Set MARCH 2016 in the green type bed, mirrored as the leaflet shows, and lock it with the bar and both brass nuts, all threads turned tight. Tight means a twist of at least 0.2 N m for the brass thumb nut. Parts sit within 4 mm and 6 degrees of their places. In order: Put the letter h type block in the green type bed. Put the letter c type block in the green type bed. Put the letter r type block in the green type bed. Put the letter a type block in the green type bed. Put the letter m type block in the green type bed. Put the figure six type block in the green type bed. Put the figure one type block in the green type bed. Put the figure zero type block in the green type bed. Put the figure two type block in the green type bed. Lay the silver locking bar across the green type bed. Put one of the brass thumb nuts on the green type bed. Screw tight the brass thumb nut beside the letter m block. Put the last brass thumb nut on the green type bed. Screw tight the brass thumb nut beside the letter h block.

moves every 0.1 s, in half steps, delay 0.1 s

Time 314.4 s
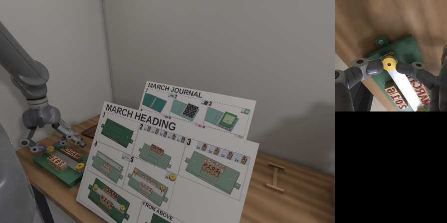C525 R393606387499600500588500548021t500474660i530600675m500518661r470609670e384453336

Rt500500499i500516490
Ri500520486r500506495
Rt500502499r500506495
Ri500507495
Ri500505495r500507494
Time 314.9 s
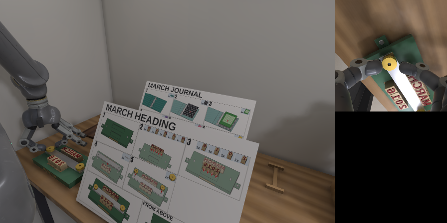C525 R393606387499600500588500548026t500474658i530619662m500524660r470614666e383453336

Ri500506495r500506495
Rr500504497
Rr500505496
Rr500505496
R500498500500488500500r500505495
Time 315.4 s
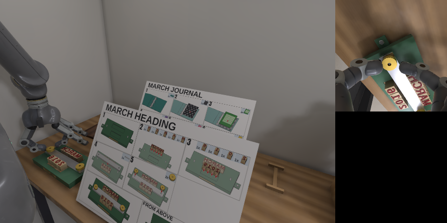C525 R393606387499600500588500548026t500474658i530625657m500524660r470619662e383453336

R500498500500466500500r500505495
R500498500500446500500
R502500501500432500500
R500500500500430500500e523494512
R499500502500438500500
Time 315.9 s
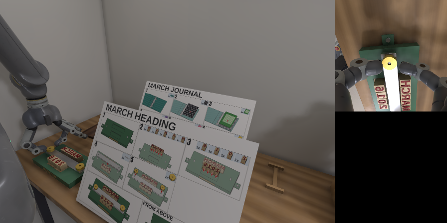C525 R393606387500600500558500582026t500474658i530625657m500524660r470620661e388451339

R497502501500458500500t500505500m500495500
R500502500500482500500
Rt500501500m500495500
Rt500499499m500495500
Rm500495500
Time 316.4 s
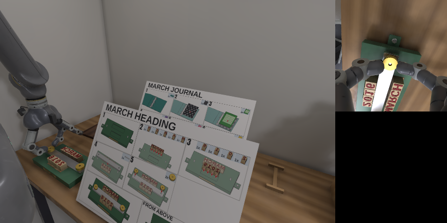C525 R393606387500600500534500594019t500476659i530625657m500518660r470620661e391450340

Rt500500499m500499500
Rt500507497i500498502m500492495r500503497
Rt500512494i500495505m500484490r500499500
Rt500516492i500492507m500477485r500496503
Ri500492507r500495504
Rt500517492i500492506m500475485r500496503
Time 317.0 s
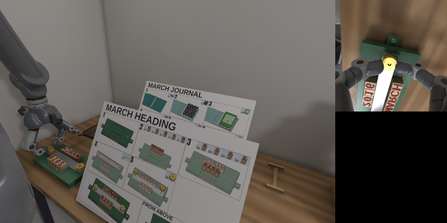C525 R393607388500600500535500594018t500476658i530620661m500517660r470614666e391451340

Ri500492506r500497502
Rt500517491i500493505m500475484
Ri500494504r500499500
hold
hold
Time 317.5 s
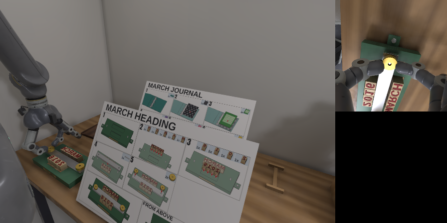C525 R393606387500600500535500594018t500476658i530609670m500517661r470606672e391450340

R502500501502506501500i500497501r500504497
R502500501502516501500
R502500501500530500500i500496502
R500500500500540500500i500494503
R500500500500544500500
